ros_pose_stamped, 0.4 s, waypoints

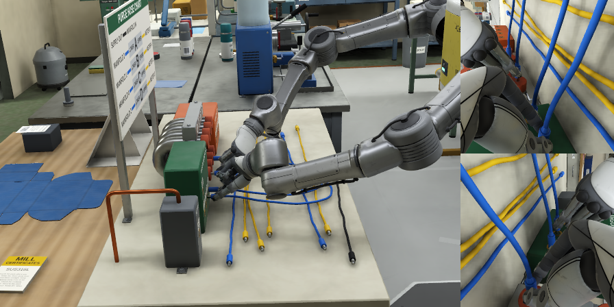R 804 86 52, 76 -3 -65, 0 100 -4, 1, tips 16 38 135, 18 61 135, 7 49 68, -11 47 60. L 805 236 51, 77 1 -64, 2 100 4, 3, tips 16 -35 135, 18 -58 135, 7 -49 68, -11 -47 60. Base. Camera 703 1627 724, 4 -93 -37, -100 -2 -5
right_pose: {position: {x: 0.8044, y: 0.0862, z: 0.0520}, orientation: {x: -0.011, y: 0.907, z: -0.019, w: 0.421}}
right_gripper: {position: 0.0010}
right_thumb: {thumb_x: 0.0164, thumb_y: 0.0376, thumb_z: 0.1346}
right_index: {index_x: 0.0176, index_y: 0.0611, index_z: 0.1350}
right_middle: {middle_x: 0.0072, middle_y: 0.0486, middle_z: 0.0679}
right_ring: {ring_x: -0.0110, ring_y: 0.0467, ring_z: 0.0604}
left_pose: {position: {x: 0.8049, y: 0.2361, z: 0.0514}, orientation: {x: 0.019, y: 0.905, z: 0.015, w: 0.424}}
left_gripper: {position: 0.0026}
left_thumb: {thumb_x: 0.0159, thumb_y: -0.0348, thumb_z: 0.1352}
left_index: {index_x: 0.0182, index_y: -0.0581, index_z: 0.1354}
left_middle: {middle_x: 0.0067, middle_y: -0.0490, middle_z: 0.0680}
left_ring: {ring_x: -0.0107, ring_y: -0.0471, ring_z: 0.0603}
base: {forward: 0.0000, left: 0.0000, turn_left: 0.000}

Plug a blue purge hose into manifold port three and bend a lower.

right_pose: {position: {x: 0.8129, y: 0.0858, z: 0.0521}, orientation: {x: -0.010, y: 0.907, z: -0.019, w: 0.421}}
right_gripper: {position: 0.0000}
right_thumb: {thumb_x: 0.0204, thumb_y: 0.0692, thumb_z: 0.1206}
right_index: {index_x: 0.0229, index_y: 0.0319, index_z: 0.1200}
right_middle: {middle_x: 0.0071, middle_y: 0.0483, middle_z: 0.0676}
left_pose: {position: {x: 0.8125, y: 0.2366, z: 0.0518}, orientation: {x: 0.018, y: 0.905, z: 0.015, w: 0.425}}
left_gripper: {position: 0.0000}
left_thumb: {thumb_x: 0.0199, thumb_y: -0.0698, thumb_z: 0.1212}
left_index: {index_x: 0.0237, index_y: -0.0277, index_z: 0.1186}
left_middle: {middle_x: 0.0067, middle_y: -0.0490, middle_z: 0.0681}
left_ring: {ring_x: -0.0107, ring_y: -0.0470, ring_z: 0.0604}
